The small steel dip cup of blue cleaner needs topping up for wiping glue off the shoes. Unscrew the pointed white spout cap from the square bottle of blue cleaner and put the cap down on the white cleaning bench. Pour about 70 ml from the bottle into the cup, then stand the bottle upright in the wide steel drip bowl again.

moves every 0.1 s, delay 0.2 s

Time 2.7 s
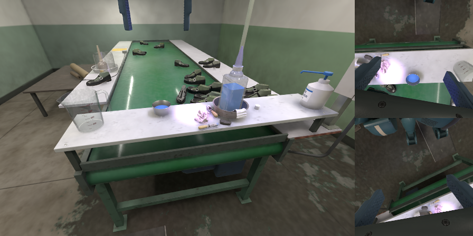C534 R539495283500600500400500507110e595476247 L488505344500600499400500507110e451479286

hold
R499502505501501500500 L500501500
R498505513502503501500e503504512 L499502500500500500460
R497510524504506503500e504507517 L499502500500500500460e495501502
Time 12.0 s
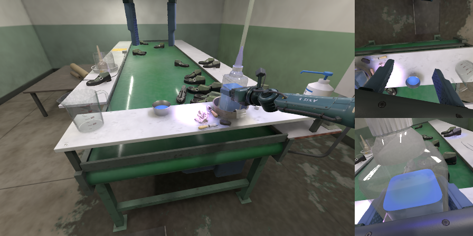C534 R558566415471521593595500530082e600534296 L485512344500600500401500512068e441480288

R500461499
R500467500
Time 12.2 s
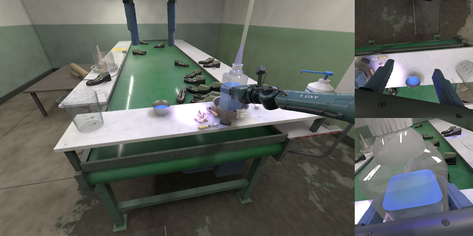C534 R558563415471522593595500530082e599531295 L485512344500600499401500512068e441480288

R500477500501500500500
R500489500
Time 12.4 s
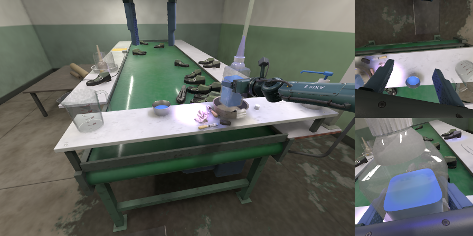C534 R558556415470521593595500530082e599525295 L485512344500600499401500512068e441480288

hold
hold
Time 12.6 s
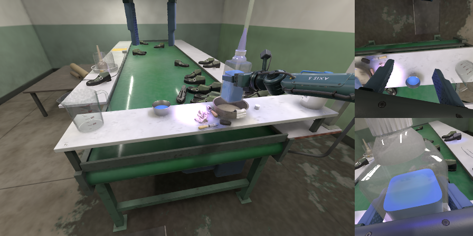C534 R558551415470521593595500530082e598521294 L485512344500600499401500512068e441480288

hold
L500500499
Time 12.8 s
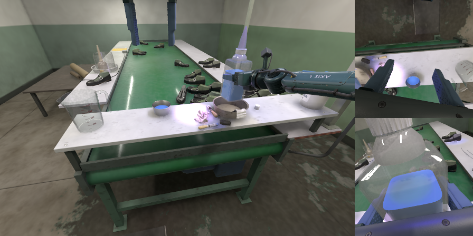C534 R558551415470521593595500530082e598521294 L485512344500600499401500512068e441480288

R500497499
hold
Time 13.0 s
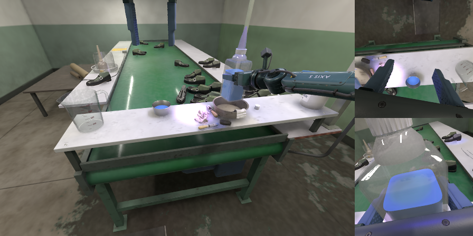C534 R558551415470521593595500530082e598521294 L485512344500600499401500512068e441480288

hold
hold
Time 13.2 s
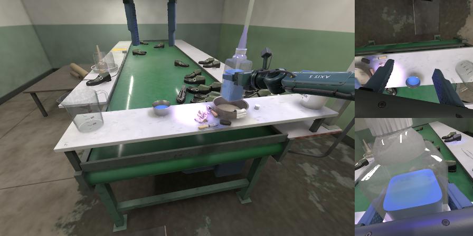C534 R558550415470521593595500530082e598521294 L485512344500600499401500512068e441480288

R494498494
R486498488500499500500
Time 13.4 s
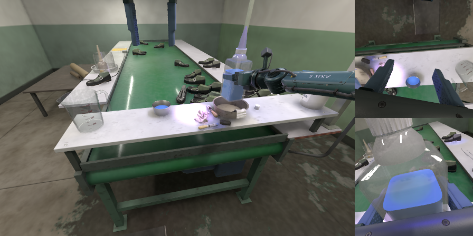C534 R558550415470521593595500530082e598521294 L485512344500600499401500512068e441480288

R477499480
R472499475501498500500
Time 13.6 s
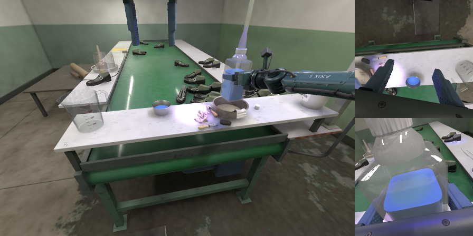C534 R557550414471521593595500530082e598520294 L485512344500600499401500512068e441480288

R465500470501497500500
R462500467e499487494
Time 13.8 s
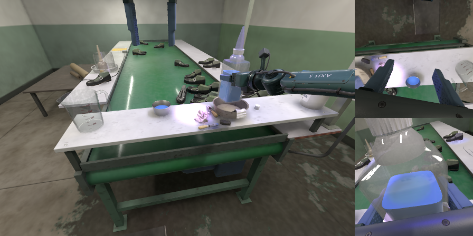C534 R553550410470521593595500531082e598517293 L485512344500600499401500512068e441480288

R459500466500497500500e500491495
R460501466500497500500e501497498
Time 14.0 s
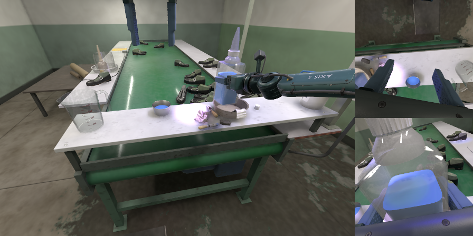C534 R546551404468521593595500532082e598514291 L485512344500600499401500512068e441480288

R460502466500497501500e501501500
R460505465500497501500e496500503
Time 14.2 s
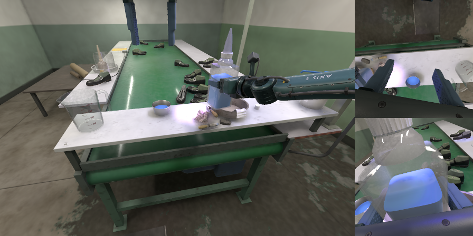C534 R540551399468521592594500533082e598511290 L485512344500600499401500512068e441480288

R460507466501497500500
R460507466501497500500
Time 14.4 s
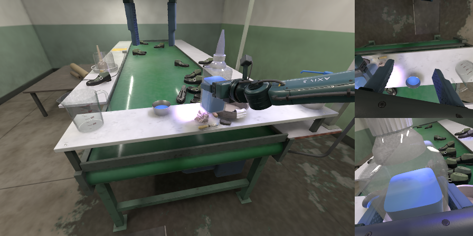C534 R530552390465521591593500535082e598512290 L485512344500600499401500512068e441480288

R460509466500497500500
R461508466500497500500
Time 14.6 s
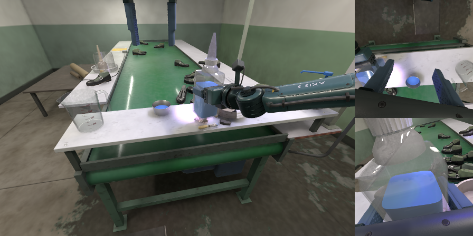C534 R522554383464521591593500537082e596511291 L485512344500600499401500512068e441480288

R460508466500497500500
R460509466
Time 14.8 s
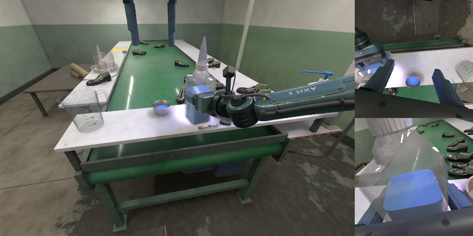C534 R514556375462521590592500539082e593511293 L485512344500600499401500512068e441480288

R460509466500497501500
R462509466e471501512
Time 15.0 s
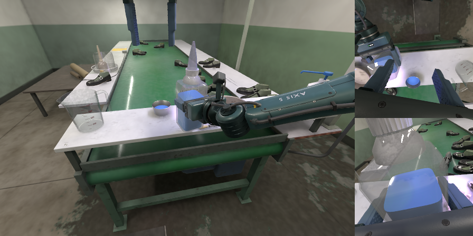C534 R506558368460521589591500541082e589511295 L485512344500600499401500512068e441480288

R466507470500497500500e471499509
R470506474
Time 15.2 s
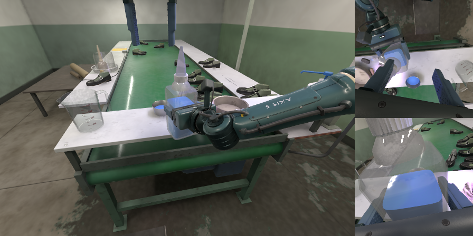C534 R497560361459521589591500542082e584511298 L485512344500600499401500512068e441480288

R478504481501498500500
R485502486
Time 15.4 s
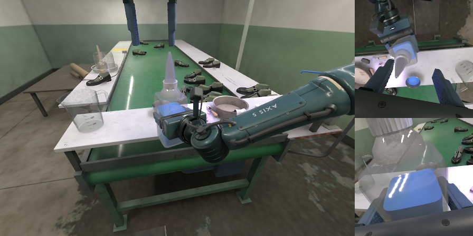C534 R490562355457521588590500544082e577511300 L485512344500600499401500512068e441480288

R493500493
R497499497
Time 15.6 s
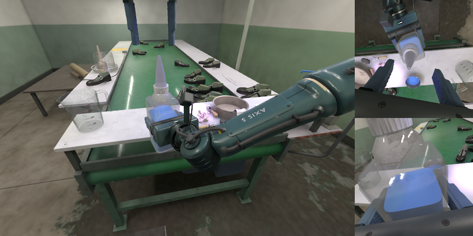C534 R485563350456521587589500545082e573511302 L485512344500600499401500512068e441480288

hold
hold
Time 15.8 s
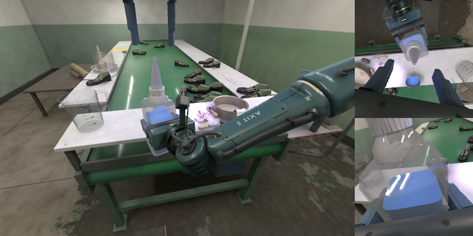C534 R483564349456521587589500545082e571512302 L485512344500600499401500512068e441480288

L499506500500500500484
L499513501e490503504
